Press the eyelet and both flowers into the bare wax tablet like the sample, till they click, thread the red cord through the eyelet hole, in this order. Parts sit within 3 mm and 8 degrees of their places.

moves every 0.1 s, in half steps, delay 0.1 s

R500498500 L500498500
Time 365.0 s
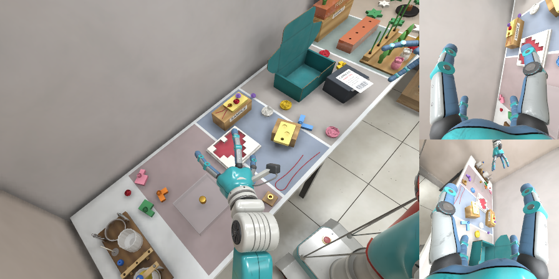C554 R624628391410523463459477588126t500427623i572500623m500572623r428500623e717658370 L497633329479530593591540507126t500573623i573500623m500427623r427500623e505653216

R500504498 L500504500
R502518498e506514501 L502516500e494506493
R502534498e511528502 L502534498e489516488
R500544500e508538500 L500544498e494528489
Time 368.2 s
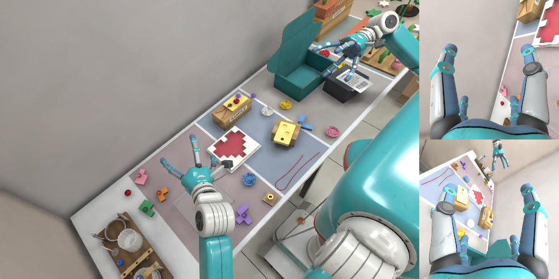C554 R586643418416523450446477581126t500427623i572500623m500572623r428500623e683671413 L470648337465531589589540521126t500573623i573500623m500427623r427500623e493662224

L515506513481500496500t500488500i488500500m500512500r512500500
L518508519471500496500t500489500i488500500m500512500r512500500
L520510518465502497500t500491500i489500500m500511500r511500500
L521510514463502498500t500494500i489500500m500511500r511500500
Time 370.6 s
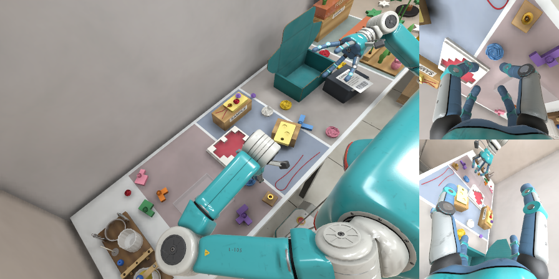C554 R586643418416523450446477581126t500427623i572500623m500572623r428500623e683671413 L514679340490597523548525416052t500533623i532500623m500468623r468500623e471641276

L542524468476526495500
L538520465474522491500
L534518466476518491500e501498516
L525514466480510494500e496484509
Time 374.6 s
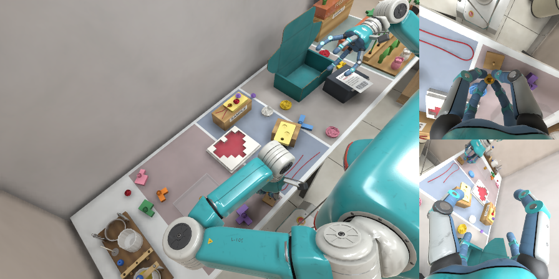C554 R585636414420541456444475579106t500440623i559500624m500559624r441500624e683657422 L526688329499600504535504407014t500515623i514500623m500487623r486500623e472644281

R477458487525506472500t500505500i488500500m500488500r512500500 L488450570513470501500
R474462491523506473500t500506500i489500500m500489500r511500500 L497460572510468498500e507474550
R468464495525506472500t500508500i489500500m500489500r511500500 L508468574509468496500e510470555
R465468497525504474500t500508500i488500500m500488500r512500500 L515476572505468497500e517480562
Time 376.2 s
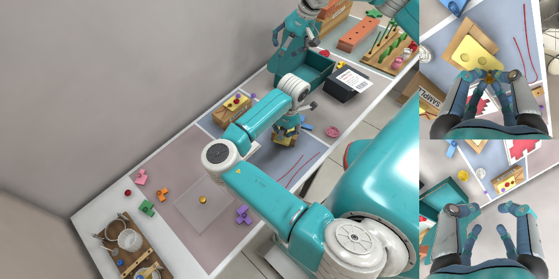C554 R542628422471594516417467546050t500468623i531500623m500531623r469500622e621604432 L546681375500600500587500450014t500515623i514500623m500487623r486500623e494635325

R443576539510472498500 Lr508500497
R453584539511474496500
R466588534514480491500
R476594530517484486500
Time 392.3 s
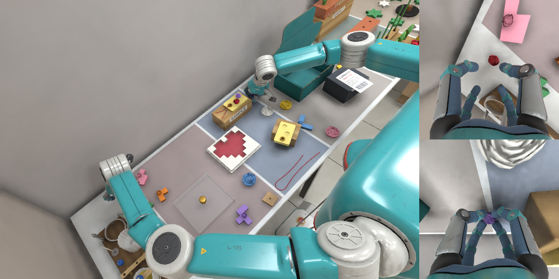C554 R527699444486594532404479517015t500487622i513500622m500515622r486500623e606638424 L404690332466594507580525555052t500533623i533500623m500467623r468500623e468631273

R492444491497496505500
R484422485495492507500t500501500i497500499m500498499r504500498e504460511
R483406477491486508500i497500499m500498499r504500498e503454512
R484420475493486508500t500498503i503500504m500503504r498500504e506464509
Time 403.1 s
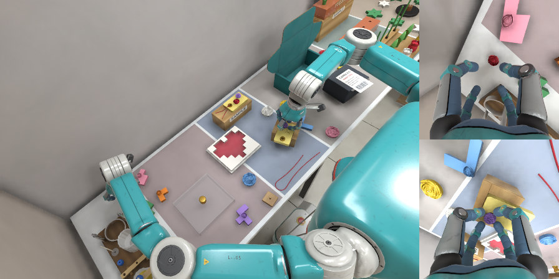C554 R550684389489599511424500435026t500481623i519500623m500521623r480500624e609640430 L404690332466594507579525556052t500533623i533500623m500467623r468500623e466643271

R500486500
R498470500
R498470498
R500482500
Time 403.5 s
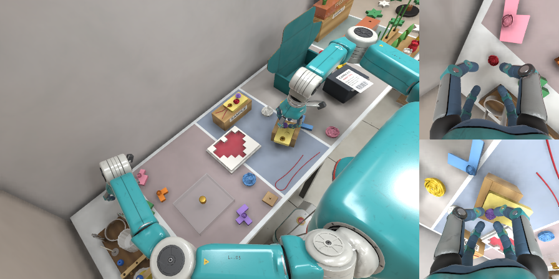C554 R549680389489599511424499435026t500480623i520500623m500520623r480500624e609638430 L404690332466594507579525556052t500533623i533500623m500467623r468500623e466643271

R502494500
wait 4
R502500498
hold
hold
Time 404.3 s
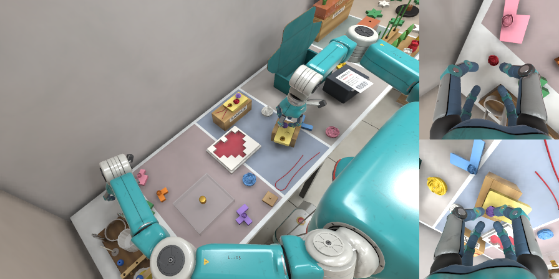C554 R549680389489599511424499435026t500480623i520500623m500520623r480500624e609638430 L404690332466594507579525555052t500533623i533500623m500467623r468500623e466643271

hold
R502496500495500495500t500504501i496500501m500495500r506500500
R500496500492500491500
R500496500490498490500t500505500i495500500m500494500r506500500
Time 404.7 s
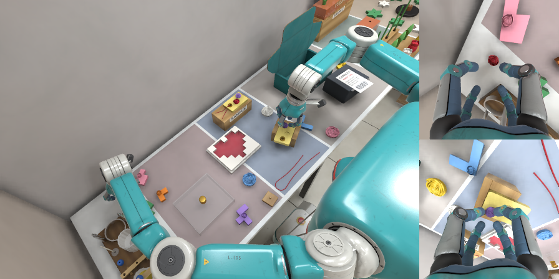C554 R549680389493599508424500435021t500482624i518500624m500517624r483500624e609638430 L404690332466594507579525556052t500533623i533500623m500467623r468500623e466643271

R500498500490500490500t500506499i494500499m500494499r506500499
R500500500490500492500t500506500i494500500m500494500r506500500
R500502498492500493500t500505500i494500500m500494500r506500500
R502506498495500495500t500501499i498500499m500498499r502500499
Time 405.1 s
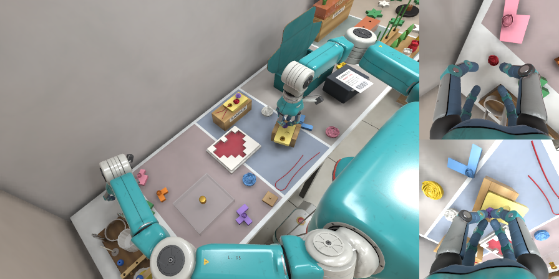C554 R549680389499600501425500434010t500488623i513500624m500512623r488500624e608639430 L404690332466594507579525555052t500533623i533500623m500467623r468500623e466643271

R502512498t500505497i492500496m500492496r508500496
R502518500t500501500i499500500m500499500r501500500
R502520500t500503499i495500498m500495498r506500498
R504520499t500504498i493500497m500492496r509500496
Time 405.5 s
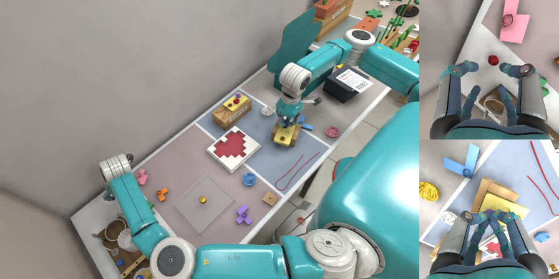C554 R549682389500600500425500434005t500491622i509500622m500509622r491500623e608641430 L404690332466594507579525556052t500533623i533500623m500467623r468500623e466643271

hold
hold
R504494501t500500499i496500497m500495497r506500497 L500502508499508494500t500492500i494500500m500509500r509500500
R507472503502500500500t500489501i508500500m500507500r493500500 L499508516497514486500t500490500m500510500r510500500
R519460514504502511500t500477502i522500502m500522502r478500501 L498512521494518483500t500493500i494500500m500505500r505500500
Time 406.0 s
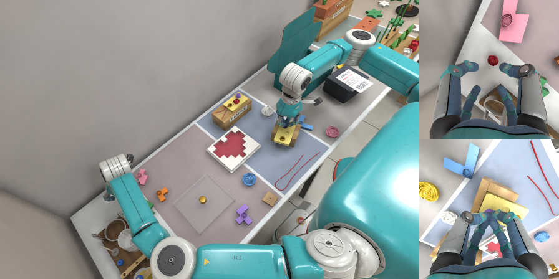C554 R549682389500600500425500434002t500492621i508500622m500508622r492500622e608640430 L404690333468594508581524554049t500531623i532500623m500469623r469500623e466643272

R536462525509504523500t500475502i526500502m500526502r473500501 L498514519494520483500t500495500i494500500m500505500r505500500
R548470533512508528500 L501520516497516486500t500499500i498500499m500502499r502500499
R553476538513512530500 L502524510498510492500t500496499i494500498m500507498r507500498
R563480546509514525500r495500500 L500524502499506496500t500499500i497500500m500502500r502500500
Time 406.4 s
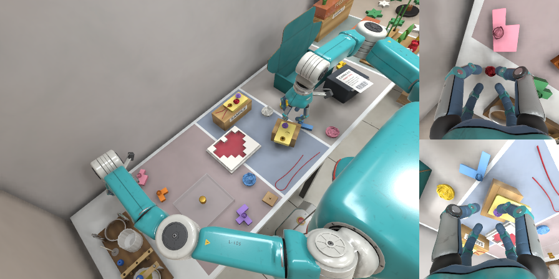C554 R557674396483598508422492438051t500467623i531500623m500531624r468500623e624637436 L403695338481598508590514541033t500523623i525500623m500477623r477500623e468645286

R575484555508518517500 L500522500t500497499i495500499m500504499r504500499
R578492561505522505500 L500516500t500495499i492500498m500507498r507500498
R577498561503522497500 L500510498t500501501i500500501m500499501r499500501
R574500558503518495500 Li502500501m500497501r497500501
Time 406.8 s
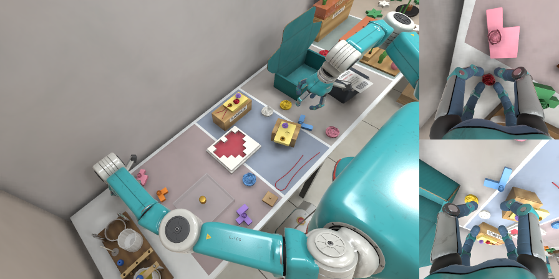C554 R572672408475596516415487449055t500465623i534500623m500534623r466500623e647635440 L403700338483598508591513539023t500519622i519500622m500482622r482500622e468647287

R569500553503514497500 Lm500495502r495500502
R552500540503508497500 Lm500496501
R536500527502504500500 Lm500498501r499500500
R519498514 Lm500499500
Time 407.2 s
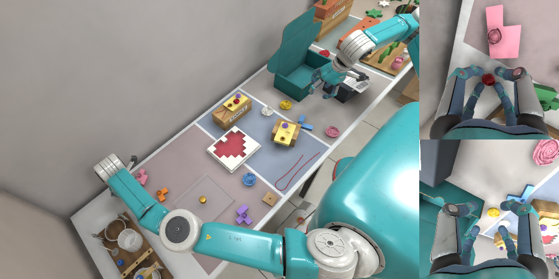C554 R585672419478596520411489456056t500465623i534500623m500534623r466500623e663634439 L403701338483598508591513539031t500522623i522500623m500477623r478500623e468647287

Lm500501500
hold
hold
L502500498t500495500i496500500m500505500r504500500
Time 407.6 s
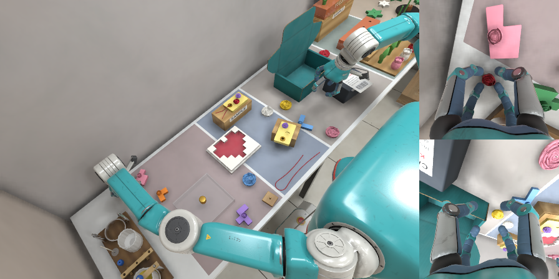C554 R587672421478595520411489457056t500465623i534500623m500534623r466500623e664634438 L403701338483598508591513539031t500522623i522500623m500477623r478500623e468647287

L501502496498498500500t500494500i495500500m500506500r505500500
Lt500494500i495500500
L500502498t500494500i495500500m500506500r505500500
Lt500495500i495500500m500506500r505500500
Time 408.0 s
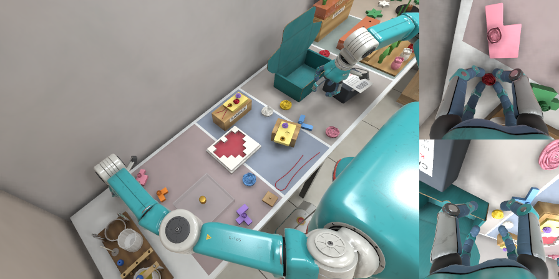C554 R587672421478595520411489457056t500465623i534500623m500534623r466500623e664634438 L403701338483598507591513540021t500516623i518500623m500482624r482500623e468647287

Lt500500499i499500500m500501499r505500500
Lt500497498i496500498m500506497r504500498
Lt500493496i490500495m500511494r508500495
Lt500491496i488500494m500513494r509500495
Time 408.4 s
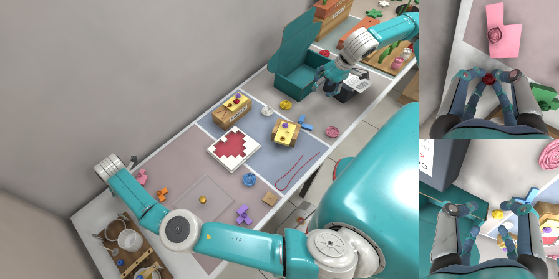C554 R587672420478595520411489457056t500465623i534500623m500534623r466500623e664634438 L403701338483598507591513540019t500516623i517500624m500483624r484500623e468647287

Li489500495m500512495
hold
L500492498
L500480498
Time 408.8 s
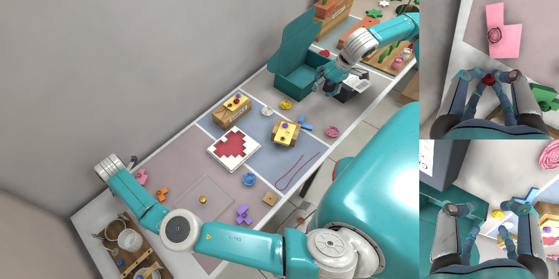C554 R587672420478595520411489457056t500465623i534500623m500534623r466500623e664634438 L403701338483598507591513540018t500515623i516500623m500484623r484500623e468648287

L502466500
L507456505502502502500
L527458523503502503500
L554468544503504503500
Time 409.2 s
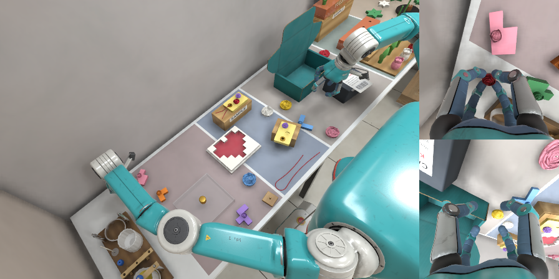C554 R587672420478595520411489457056t500465623i534500623m500534623r466500623e664634438 L406693340481598508591514539018t500515623i516500623m500484624r484500623e468644285

L575472554505506505500
L585472555506510507500
L593474552508512507500
L594476549507514505500
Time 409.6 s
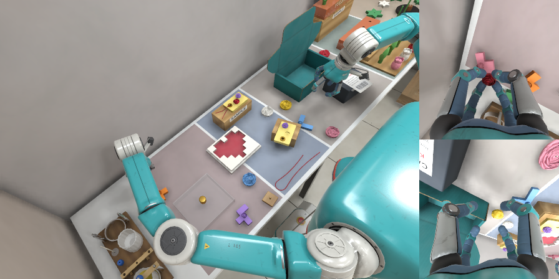C554 R587672420478595520411489457056t500465623i534500623m500534623r466500623e664634438 L421688351478597512592517534018t500515623i516500623m500484624r484500623e467643281

L598478547507516505500
L599480542507516505500
L601484540507516503500
L603484539506518501500
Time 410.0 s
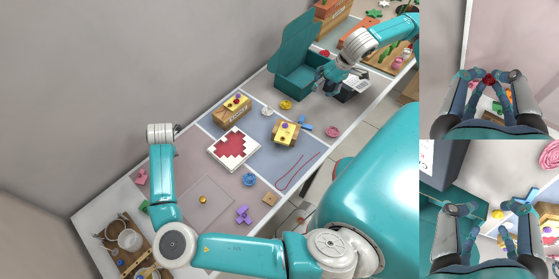C554 R587672420478595520411489457056t500465623i534500623m500534623r466500623e664634438 L442685361476595520595519525018t500515623i516500623m500484624r484500623e467642279

L602484537504518499500
L602486535502518500500
L603488533502520500500
L603488531502520498500
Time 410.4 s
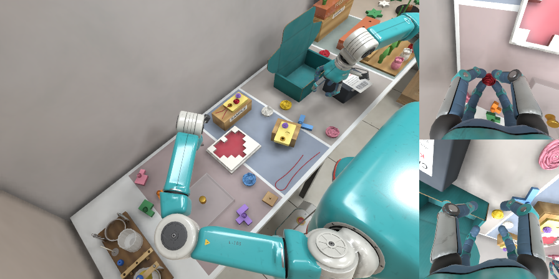C554 R587672421478595520411489457056t500465623i534500623m500534623r466500623e664634438 L468682370480594527598518509018t500515623i516500623m500484624r484500623e468642285

L604488529500518498500
L606492526498518498500
L605492524497518497500
L605492523497518495500
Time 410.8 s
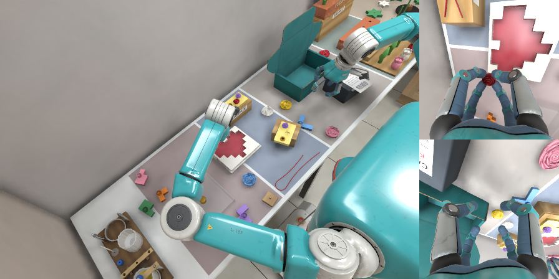C554 R587672421478595520411489457056t500465623i534500623m500534623r466500623e664634438 L491680377485595528598517496018t500515623i516500623m500484624r484500623e471642296

L607492520495518497500
L609494520493518497500
L608494518491516498500
L609494513491514498500
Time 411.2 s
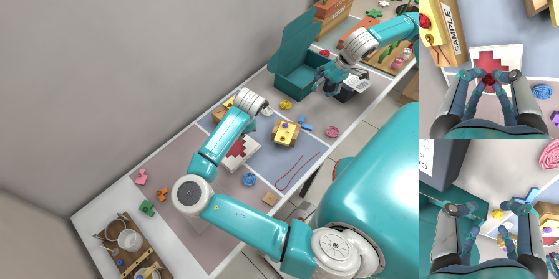C554 R587672421478595520411489457056t500465623i534500623m500534623r466500623e664634438 L512679381490596525598514483018t500515623i516500623m500484624r484500623e475641306

L610496509492512500500
L610498505492510500500
L602500499492508502500
L593500494494506501500
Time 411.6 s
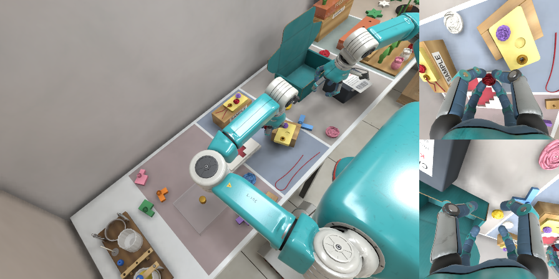C554 R587672421478595520411489457056t500465623i534500623m500534623r466500623e664634438 L538679382492598519595513473018t500515623i516500623m500484624r484500623e489639325

L572500493496504501500
L549500491
L525500495498500500500
hold
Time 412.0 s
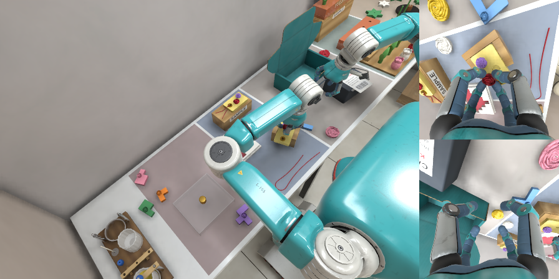C554 R587672420478595520411489457056t500465623i534500623m500534623r466500623e664634438 L550680381492598517595513471018t500515623i516500623m500484624r484500623e495638330

hold
hold
L507508494
L512520491
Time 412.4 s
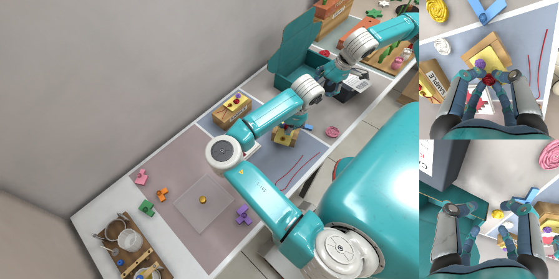C554 R587672420478595520411489457056t500465623i534500623m500534623r466500623e664634438 L550681381491598517595513472018t500515623i516500623m500484624r484500623e496639331

L509520494
L503510497
L502506498
L502506498
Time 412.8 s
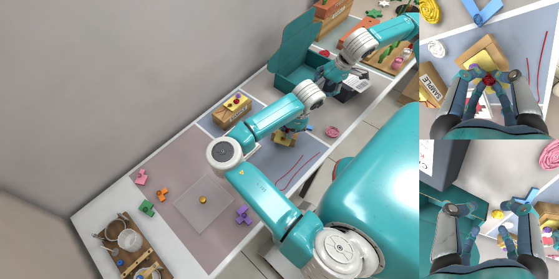C554 R587672421478595520411489457056t500465623i534500623m500534623r466500623e664634438 L551684380492598517595513472018t500515623i516500623m500484624r484500623e496641331

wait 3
Lt500497499i495501498m500506498r505501498
Lt500499500i499500500m500501500r501500500
Lt500501500i502500500m500499500r498500500
Lt500503500i503500500m500497500r497500500
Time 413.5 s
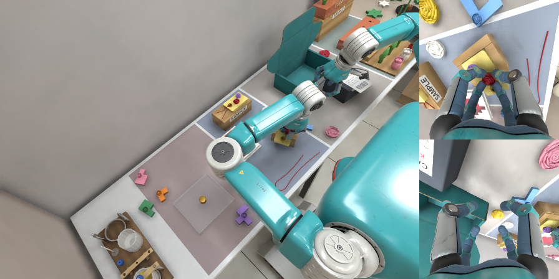C554 R587672421478595520411489457056t500465623i534500623m500534623r466500623e664634438 L551685380492598517595513471019t500516624i517500623m500483624r484500623e496641331

Lt500503499i503500499m500497499r497500499
hold
Lt500502500i501500500r499500500
hold
L502496500r499500501
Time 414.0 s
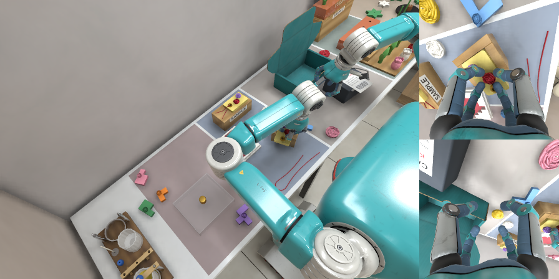C554 R587672421478595520411489457056t500465623i534500623m500534623r466500623e664634438 L551685380492598517595513472026t500519623i520500623m500480623r481500623e496641331

L502494500t500501500
L500486500
L500472498
L500470498
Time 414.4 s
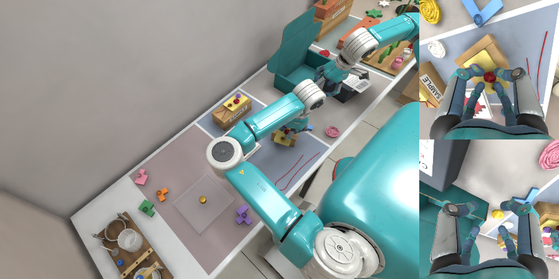C554 R587672421478595520411489457056t500465623i534500623m500534623r466500623e664634438 L551682380491598517595513472027t500520623i520500623m500480623r480500623e496639331

hold
hold
hold
L502496500493500497500t500495500i495500500m500505500r505500500
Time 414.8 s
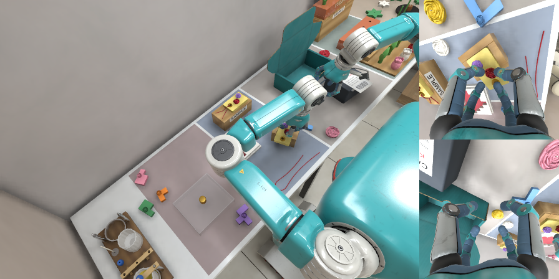C554 R587672421478595520411489457056t500465623i534500623m500534623r466500623e664634438 L551680380491598517595513472027t500520623i520500623m500480623r480500623e496638331

L502496500486500493500
L502498500484500491500t500495500i495500500m500505500r506500500
L500500500486500493500t500495500i495500500m500506500r506500500e502496502
L500500500486500493500t500495500i495500500m500506500r506500500
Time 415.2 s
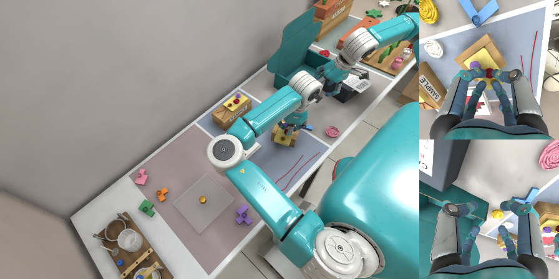C554 R587672421478595520411489457056t500465623i534500623m500534623r466500623e664634438 L551681380497600506596505471016t500515623i515500623m500485623r485500624e497639332

L500500500489500494500t500495500i495500500m500506500r506500500e502492502
L502508498493500497500t500498499i497500498m500504498r504500498
L500512498t500495498i491500496m500508496r509500496e500494500
L502518500t500499500i497500499m500503499r503500499e500498500
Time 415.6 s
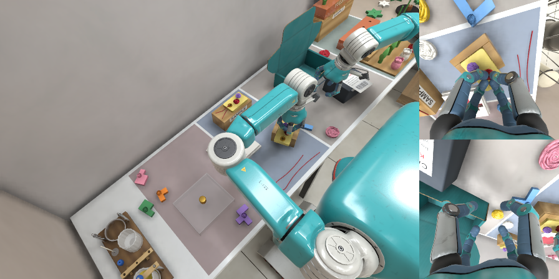C554 R587672421478595520411489457056t500465623i534500623m500534623r466500623e664634438 L551682380500600500596500471007t500510623i510500622m500490623r491500623e497638332

L500518500500500500500t500496498i494500497m500506497r507500497
L502518500t500498499i497500499m500503499r504500498
Lt500496498i494500497m500506498r507500497
Lt500499499i497500499m500503499r504500498
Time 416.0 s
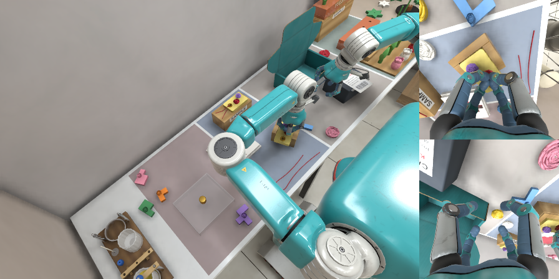C554 R587672420478595520411489457056t500465623i534500623m500534623r466500623e664634438 L551683380499600501596501471003t500509622i508500622m500493621r492500622e497637332

Lm500503500r504500499
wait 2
L502490500
L503464495
L504440479
L504434462m500503498e491454486
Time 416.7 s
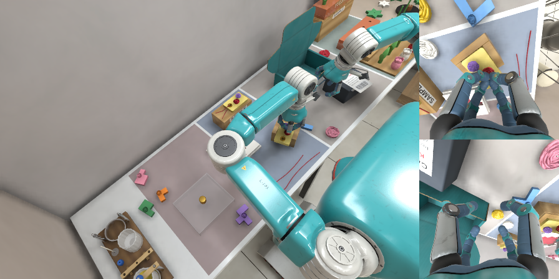C554 R587672421478595520411489457056t500465623i534500623m500534623r466500623e664634438 L551677378500600500596500471003t500509622i508500622m500492622r493500622e497633332

L504458472e494464489
L502484489
L502496498
hold
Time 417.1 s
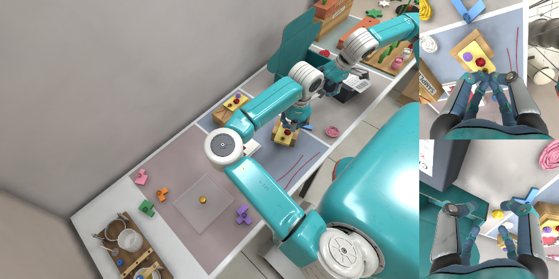C554 R587672421478595520411489457056t500465623i534500623m500534623r466500623e664634438 L552671375500600500596500471003t500509622i508500622m500492622r493500622e496628330

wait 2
Lt500502501i502500501m500499500r499500500
Lt500515506i518500506m500484506r479500506
Lt500534508i553500505m500464507r448500505
Lt500549504i578500491m500448503r426500493
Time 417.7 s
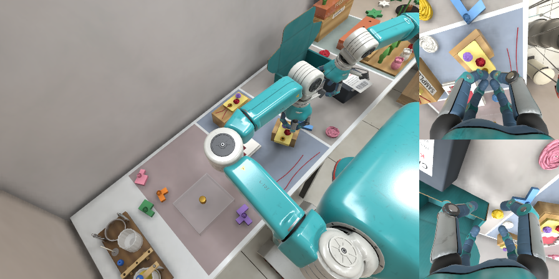C554 R587672420478595520411489457056t500465623i534500623m500534623r466500623e664634438 L552671375500600500596500471018t500517625i516500625m500485625r484500626e496628330

Lt500548497m500454499r435500486
Lt500532494i540500484m500466495
Lt500517494i517500490m500480494
Lt500507497i509500494r490500493
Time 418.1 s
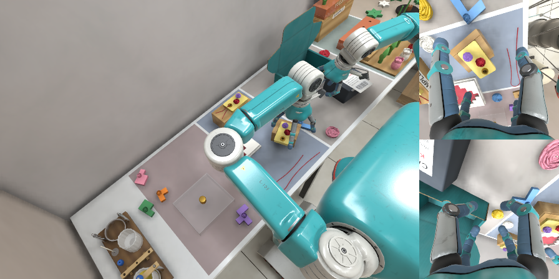C554 R587672420478595520411489457056t500465623i534500623m500534623r466500623e664634438 L552671375500600500596500471120t500568625i586500616m500435626r414500617e496628330

Li508500493r492500494
L501502494t500490500m500506499r493500494
L503508485500502500500t500487500m500512500
L505514476500508500500m500512500
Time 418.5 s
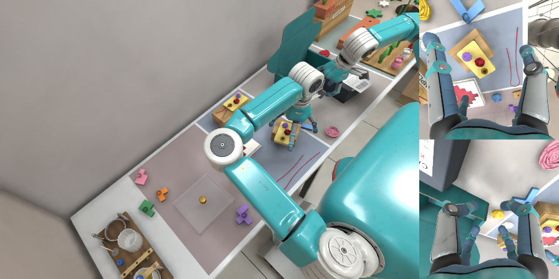C554 R587672421478595520411489457056t500465623i534500623m500534623r466500623e664634438 L552672373500600500595500470116t500564624i593500612m500435623r406500610e495629330

L506520470500512500500t500492499m500511499
L505522468500514500500t500494500m500511500
L504520471500516500500t500494500m500512500
L505520474500516500500t500495500m500512500
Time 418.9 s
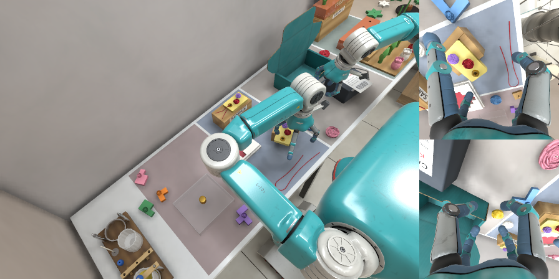C554 R587672420478595520411489457056t500465623i534500623m500534623r466500623e664634438 L553677368500600500592500462096t500556623i592500612m500447623r406500610e493631328

L505518476500516500500t500494500m500512497
L505516476500516500500t500493500m500512494
L505518476500516500500t500492500m500513490
L503518477500514500500t500492499m500512491
